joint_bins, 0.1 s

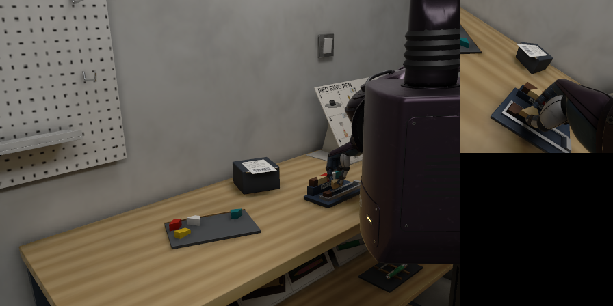R joints 61 139 -116 107 -8 9 121, 86 -567 62, 16 14 -98, 70 -72 1, 6, tips 13 26 104, 13 53 105, 6 38 53, -8 35 48, -18 34 43. Torso joints 659. Base. Camera 239 552 481, 12 -95 -28, -99 -11 -5

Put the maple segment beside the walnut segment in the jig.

125 124 128 126 129 128 130 0 128 128 128 128 128 128 128 128 128 128 128 128 128 128 128 128 128 128 128
